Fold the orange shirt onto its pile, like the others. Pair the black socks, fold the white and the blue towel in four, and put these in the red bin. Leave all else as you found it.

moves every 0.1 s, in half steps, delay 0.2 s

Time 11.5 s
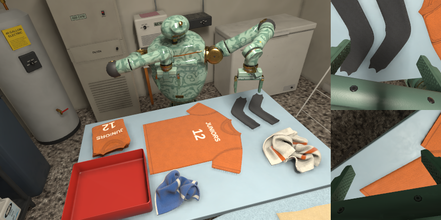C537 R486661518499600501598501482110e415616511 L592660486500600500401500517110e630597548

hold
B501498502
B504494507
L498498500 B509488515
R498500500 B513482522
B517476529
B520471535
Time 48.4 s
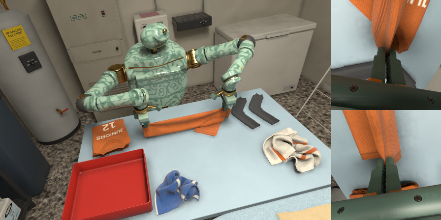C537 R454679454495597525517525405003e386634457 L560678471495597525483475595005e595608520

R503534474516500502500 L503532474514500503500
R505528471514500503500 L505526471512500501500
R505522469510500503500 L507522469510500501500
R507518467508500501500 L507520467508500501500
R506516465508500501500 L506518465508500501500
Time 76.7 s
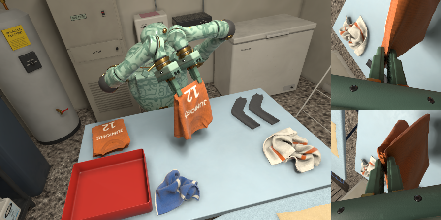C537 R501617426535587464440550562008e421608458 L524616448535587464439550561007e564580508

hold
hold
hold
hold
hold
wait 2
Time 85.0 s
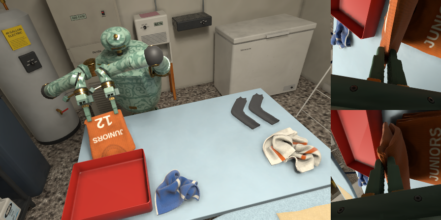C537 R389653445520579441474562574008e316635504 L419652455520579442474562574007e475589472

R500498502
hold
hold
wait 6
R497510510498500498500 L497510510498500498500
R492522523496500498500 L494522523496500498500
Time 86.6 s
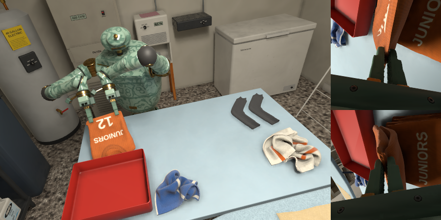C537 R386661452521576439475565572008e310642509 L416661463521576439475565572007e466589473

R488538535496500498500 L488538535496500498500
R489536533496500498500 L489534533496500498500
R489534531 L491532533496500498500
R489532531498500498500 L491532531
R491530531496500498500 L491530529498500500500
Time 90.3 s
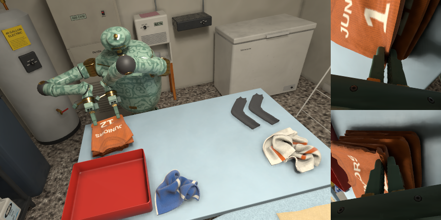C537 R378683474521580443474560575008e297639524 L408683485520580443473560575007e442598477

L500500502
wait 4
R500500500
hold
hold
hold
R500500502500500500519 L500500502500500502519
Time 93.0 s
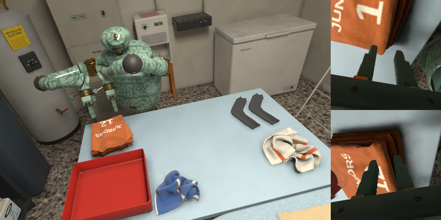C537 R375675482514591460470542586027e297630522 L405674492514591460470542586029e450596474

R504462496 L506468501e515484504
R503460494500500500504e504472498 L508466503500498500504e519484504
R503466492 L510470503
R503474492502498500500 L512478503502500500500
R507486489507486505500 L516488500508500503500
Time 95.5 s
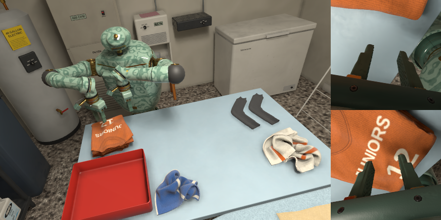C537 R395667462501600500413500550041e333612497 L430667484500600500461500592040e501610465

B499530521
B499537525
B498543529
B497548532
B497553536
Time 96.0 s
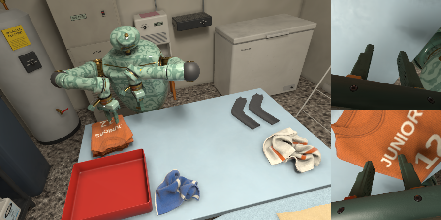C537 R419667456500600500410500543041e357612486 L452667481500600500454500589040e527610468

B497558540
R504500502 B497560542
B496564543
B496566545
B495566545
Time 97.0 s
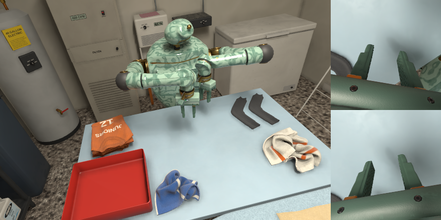C537 R522667454500600500401500513041e455612464 L546667488500600500429500571040e622610498

B497559539
B497555537
B498550534
B498544530
B498538526
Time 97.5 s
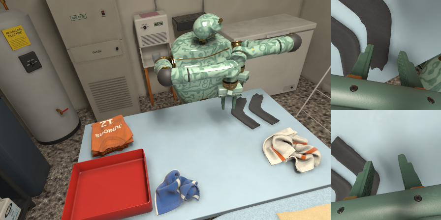C537 R569667464499600500400499499041e500612464 L588667501500600500420500560040e661610522

B498532522
B499525518
B500519513
B500512508
hold
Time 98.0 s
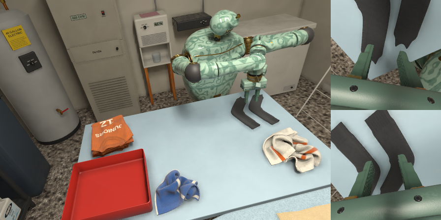C537 R596667473499600500400499490041e524612467 L611667512500600500415500553040e680610536

hold
hold
hold
hold
hold
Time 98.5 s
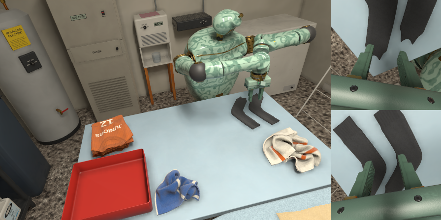C537 R598667474500600500401500490041e526612467 L614667513500600500415500552040e682610537

hold
R508508499500494500500 L502508502
R520520498500488500500 L504518504
R528530495500486500500 L506528503
R532532495500486500500 L508532503
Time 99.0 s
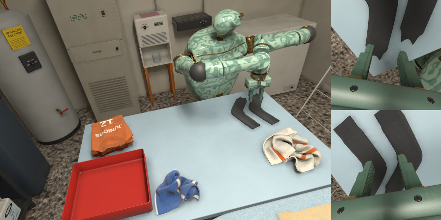C537 R599668474500600500401500487041e528613467 L614668513500600500415500552040e682611537

R536536494500486500500 L508534503
R538538494498488498500 L508536503
R538540494498488498500 L508538503
R538540494500486500500 L508538503500502500500
R536536494500486500500 L508534503
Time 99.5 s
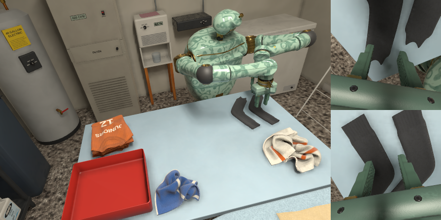C537 R608677472500600500403500475041e537619469 L616677513500600500415500552040e684618537

R534532494500486498500 L508530503
R528528495500486498500 L506526503
R520522498500488498500 L504520504
R512510499498492500500 L500512504
R504502500 L500502502498500500500
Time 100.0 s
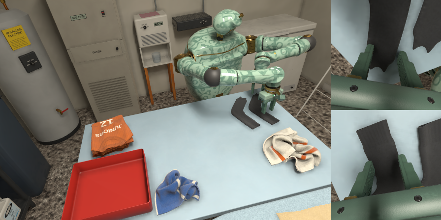C537 R617687471500600501407500463041e545624471 L619686514500600501415500553040e686624538

hold
hold
L498500500
R500504502 L500504500
R500508502 L500508500
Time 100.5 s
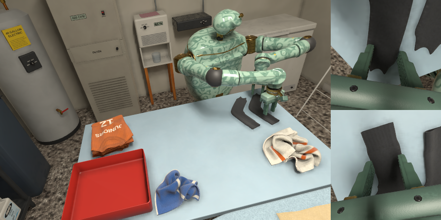C537 R618687470500600500408500460041e546624472 L619687514500600500415500553040e686625539

R500512502 L502510500
R500512500 L500510500
R500510500 L500510500
R500510500 L500510500
R500510502 L502510500
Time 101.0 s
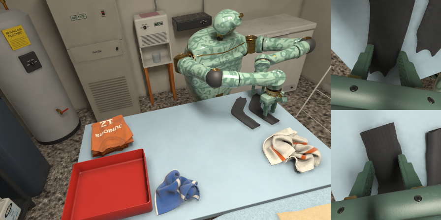C537 R618690471500600500408500460041e546626472 L619689514500600500415500553040e686627538

R500510502 L502510500
R500510500 L502510500
R500512500 L500510500
R500510500 L500510500
hold
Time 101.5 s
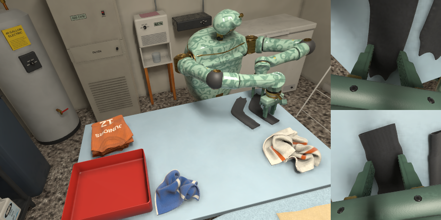C537 R618693471500600500408500460041e546628472 L620692514500600500415500553040e687629538

L500500500
R498498502
hold
hold
R500500500
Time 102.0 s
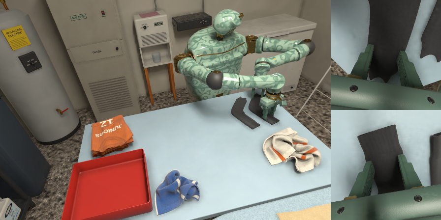C537 R618694471500600500408500460041e546628472 L620693513500600500415500553040e687630538

R500502500 L500502502
R500504502 L500504502
R500504502 L498504502
R500504502 L498504500
R498506500 L500504500
R498506500 L500504500
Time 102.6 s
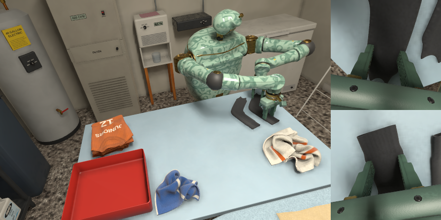C537 R618695471500600500408500460041e547629472 L620694514500600500415500553040e687630538

R500504500 L500504502
R500504502 L498504502
hold
hold
hold
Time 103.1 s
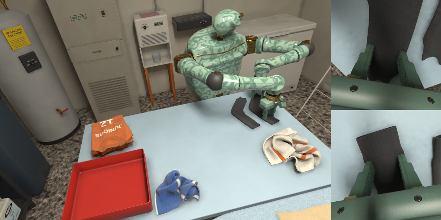C537 R618697471500600500408500460041e547630472 L620695514500600500415500553040e687631538

hold
R498502500 L500502500
R498504500 L500504500
R500506500
L500504502
hold
R500506500 L500504500
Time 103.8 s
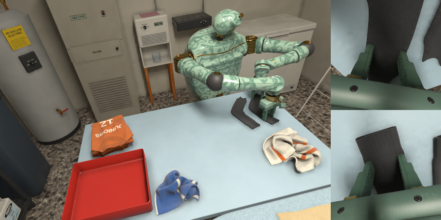C537 R618697471500600500408500460041e547630472 L620696513500600500415500553040e687632538

hold
hold
R500506500500500500490 L500504500500500500490
R500504500500500500490 L500504500500500500490
R500504502500500500490 L500504500500500500497
hold
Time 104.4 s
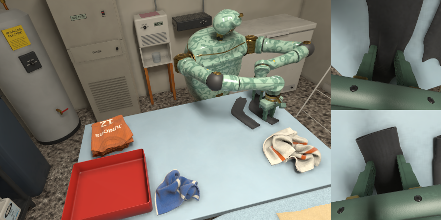C537 R618697471500600500408500461031e547630472 L620696513500600500415500553030e687632538

hold
hold
R500506500500500500490 L500504502500500500490
R500506500500500500490 L500504502500500500490
R500504500500500500497 L500504500500500500497
hold
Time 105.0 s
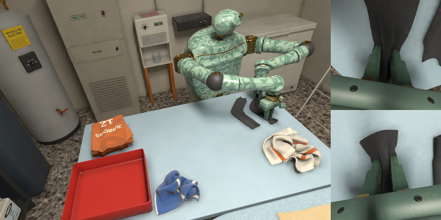C537 R618697471500600500408500461017e547630472 L619696513500600500415500553017e687632538

hold
hold
R500506500
hold
hold
R500504500
hold
hold
R500506500
hold
hold
R500504500
hold
R500506500
hold
hold
hold
R500504500
hold
R500506500
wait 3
L502506502
R500504500
L500504502500500500497
R500506500 L500504500500500498493
hold
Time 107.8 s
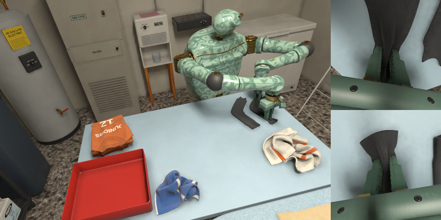C537 R618697471500600500408500461014e547630472 L619696513500600500415500553013e687632539

L502504500502500500509
hold
L500504500500500500500
L500504502
R500504500
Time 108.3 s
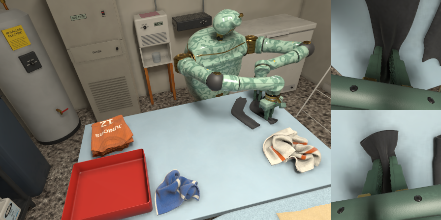C537 R618697471500600500408500461014e547630472 L620696513500600500415500553014e687632538

hold
hold
R500506500
hold
L500506502
hold
L500504502
hold
R500504500
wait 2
R500506500
hold
R500506500500500500493 L500506502500500500493
R500504500500500500493 L500506502500500500493
R500506500500500500495 L500504500
L500504500502500500495
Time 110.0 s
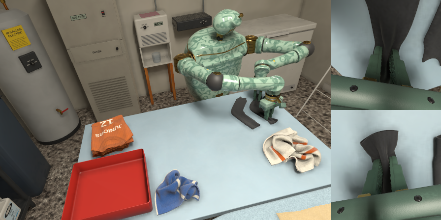C537 R618697471500600500408500461005e547630472 L619696513500600499415500553005e687632538

hold
hold
R498504500
R498504500500500500490
R500506500
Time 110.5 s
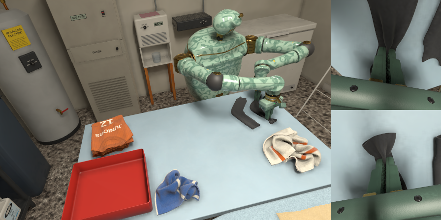C537 R618697471500600500408500461004e547630472 L619696513500600500415500553003e687632538

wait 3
R498494500 L500494500
R498482500 L498482500
R496468500 L498470500
R494462501 L496462502
R494460501 L496462502
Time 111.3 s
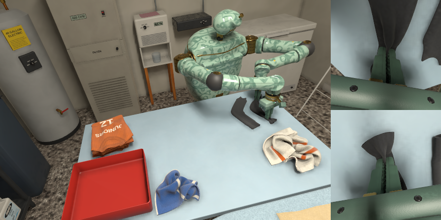C537 R618695471500600500408500461004e546628471 L619694513500600500415500553003e687629538

R496464500 L494464501
R494472501 L494472499
R492480499 L492482499
R484490498 L484492498
R476498497 L476498497
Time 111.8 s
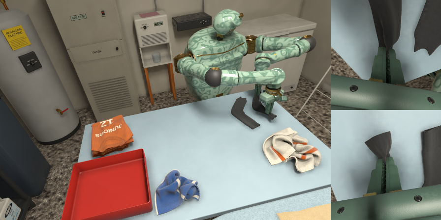C537 R617686470500600500408500461004e544623471 L618685513500600500415500553003e685623538

R461502494 L461502494
R451504491 L451504493
R443504490 L443504490
R436504489 L439504490
R437504491 L439504490e445502454
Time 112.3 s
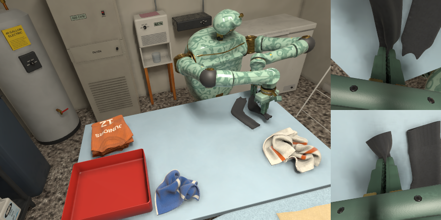C537 R608686469500600500408500461004e534622467 L609685512500600500415500553003e677621528

R441504490 L441504490e449504459
R451504491 L451504491e456504468
R463502494 L463502494e465502477
R478502498 L480500498
hold
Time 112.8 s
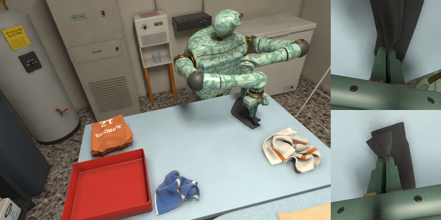C537 R593687466500600500408500461004e520622464 L594686509500600500415500553003e664621519

hold
L500500502
hold
hold
hold
hold
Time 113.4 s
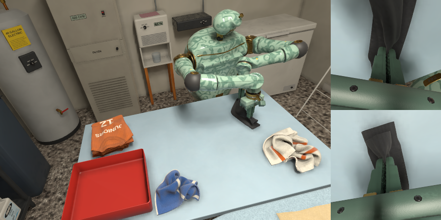C537 R591688466500600500408500461004e519622464 L593687508500600500415500553003e664621518

hold
R500502500 L498502500
R500506500 L498508500
R500510500 L500510502
R500510500 L500510502
R500510500 L500510502
R500510500 L498512500
R500510500 L498512500
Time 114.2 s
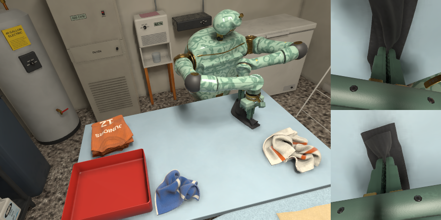C537 R591690466500600500408500461004e519624464 L593689508500600500415500553003e664623518

R500510502 L500510500
R500512502 L500510502
R500512500 L500512502
R500512500 L498512502
R500510500 L498510500
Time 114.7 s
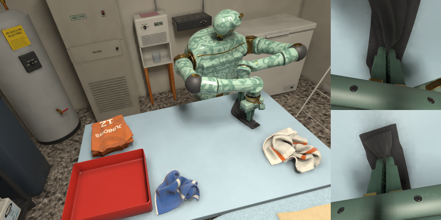C537 R592693466500600500408500461004e520626464 L593692508500600500415500553003e663626517

R500510500 L500510500
R498510500 L500510500
hold
hold
hold
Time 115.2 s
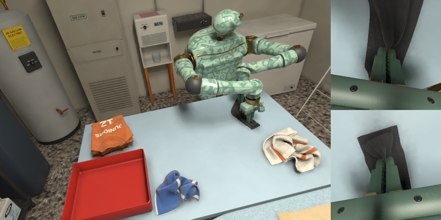C537 R591696465500600500408500461004e520627463 L593695508500600500415500553003e663628517

R500498500500500500540 L500500502500500500540
hold
hold
hold
R500496502 L500496500
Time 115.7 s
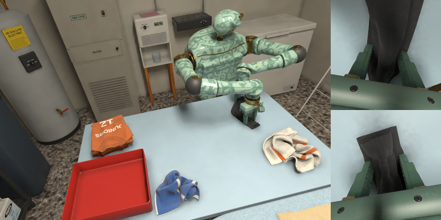C537 R591696465500600500408500461044e520627463 L593695508500600500415500553043e663628517

R500488502 L500486500
R500476502 L500476500
R500462502 L498462502
R500450502500500500503 L500452502500500500503
R498444502 L500446502e501464508
R500446500 L500448502e501466508
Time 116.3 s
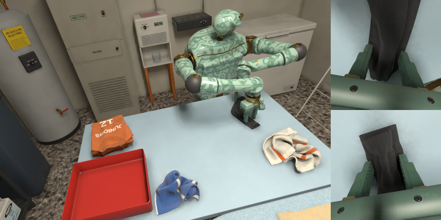C537 R592690465500600500408500461044e520623464 L592689508500600500415500553043e663622518

R500454500 L500454500500500498500e499468506
R500466502 L500466500
R500480502 L498482500
hold
hold
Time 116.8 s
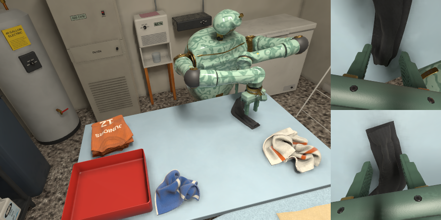C537 R592679465500600500408500461047e519617465 L592678508500600500415500553046e663615519

hold
R491490491500502500497 L513490493500508500497
R484482480500504500500 L528480483500514500500
R479476472500506500500 L541472474500518500500
R474474467500506500500 L547468469500520500500
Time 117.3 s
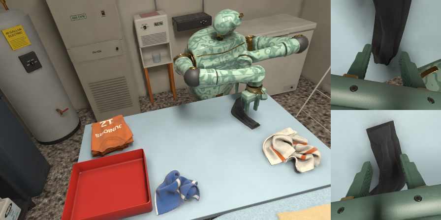C537 R590677464500600500408500461044e518616465 L594676507500600500417500556043e666615521

R474474463500506500500 L551466465500518500500
R476474460498506500496 L550468463500518500497
R482476460498506500500 L546474459500518500500
R488480461500506500500 L542482457500520498500
R494486458498506498500 L537488452498520498500
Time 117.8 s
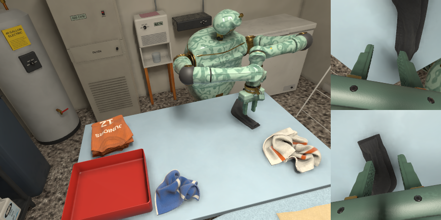C537 R585671454500600500406500467040e512613465 L607668498499600500428499569040e674615527

R498490458494506499500 L535494446498520500500
R501490454490506499500 L536496438500522500500e499526492
R505490451490504499500 L535496432500522498500e490528485
R504492447492504497500 L532496426498520498500
R504494445492506497500 L532496422498520498500
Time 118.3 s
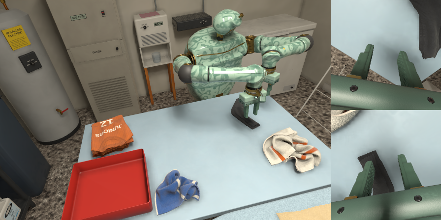C537 R584668443501600495404500472040e514611466 L617666484499600501442499582040e674620526

R506494443492506497500 L532498420500522500500
R506494445492506499500 L530496420498522500500
R506494447492506499500 L528496423498522498500
R507494451490506497500 L526496425498522498500
R505494453490506497500 L523498431498522498500
